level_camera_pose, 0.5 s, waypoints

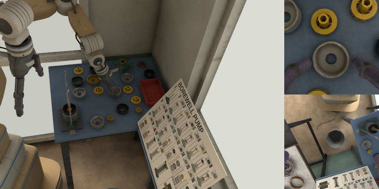R -236 637 548, 0 100 0, 14 0 99, 126, tips 0 -74 146, 0 74 147. L -16 1054 949, 36 93 9, 25 0 -97, 62, tips 0 40 146, 0 -39 146. Base. Camera 1080, 8 75 66, 99 -11 0
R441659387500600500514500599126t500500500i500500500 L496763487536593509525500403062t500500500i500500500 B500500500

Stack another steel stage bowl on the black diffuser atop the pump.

L496766487537593509525500403039t500491500i500509499 B501500499
